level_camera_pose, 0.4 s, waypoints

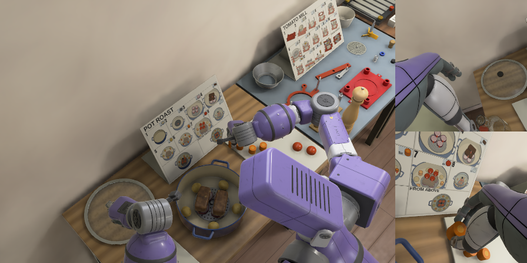R 118 1325 906, -1 100 0, -8 0 100, 23, tips 15 27 124, 24 65 125, 7 65 125, -10 43 56. L -182 1029 452, 0 100 0, 81 0 -59, 96, tips 15 12 123, 23 -106 124, 6 -106 125, -10 -40 67. Base. Camera 2196, -1 81 58, 100 1 0
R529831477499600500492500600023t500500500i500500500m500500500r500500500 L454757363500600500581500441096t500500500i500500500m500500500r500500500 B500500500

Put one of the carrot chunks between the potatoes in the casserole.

R501833451499600500517500599008t500510498i499497499m500495498 L455757363i499500500
